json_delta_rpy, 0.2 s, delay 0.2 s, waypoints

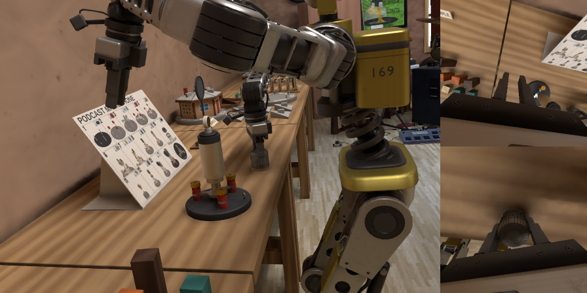R 270 -153 854, 0 0 -100, 35 -94 0, 54. L 446 319 1148, 34 1 -94, 0 -100 0, 21. Base. Camera 29 1023 1256, 28 -92 -28, -96 -26 -13

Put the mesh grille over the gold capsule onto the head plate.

{"right": {"position": {"x": -0.1, "y": -0.1, "z": 20.0}, "rotation": {"roll": -0.2, "pitch": 0.3, "yaw": -0.1}, "grip": 0.40}, "left": {"position": {"x": 0.4, "y": 0.4, "z": 0.1}, "rotation": {"roll": 0.0, "pitch": -0.1, "yaw": 0.2}}}
